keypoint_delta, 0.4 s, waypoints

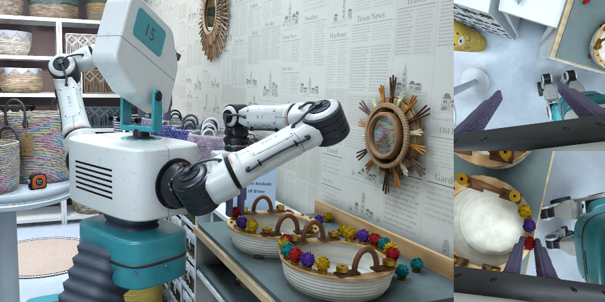R 28 350 1299, 0 100 0, -92 0 -40, 22. L -238 118 1625, 0 100 0, 70 0 -71, 128. Base. Camera 1274, 0 14 99, 100 -2 0

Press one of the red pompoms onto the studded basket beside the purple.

R500522501481499491521499509 L500500500 B500500500
